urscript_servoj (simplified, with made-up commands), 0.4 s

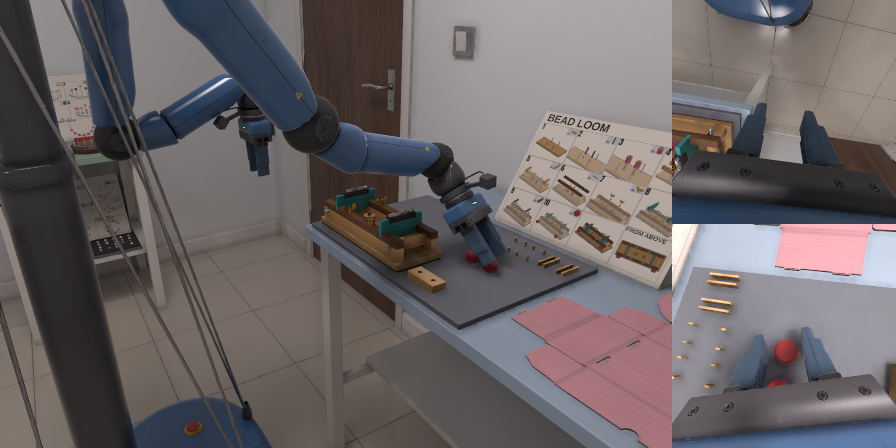R joints -4 30 45 -42 -69 -92, 639 -314 49, 21 -61 -77, -94 -34 0, 42. L joints -2 -11 127 0 -114 2, 355 202 151, 4 -1 -100, 1 100 -1, 42. Torso joints 747. Base. Camera -96 -960 515, 46 80 -39, 86 -51 -2
right: servoj([-0.0719, 0.5315, 0.7812, -0.7270, -1.2034, -1.6094])
right: rq_move(141)
left: servoj([-0.0433, -0.1991, 2.2220, 0.0065, -1.9846, 0.0411])
left: rq_move(141)
set_torso([0.747])
set_base([0.000, 0.000, 0.0000])

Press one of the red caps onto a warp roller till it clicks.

right: servoj([-0.0716, 0.5646, 0.6720, -0.7484, -1.1410, -1.5598])
set_base([0.000, 0.000, 0.0001])
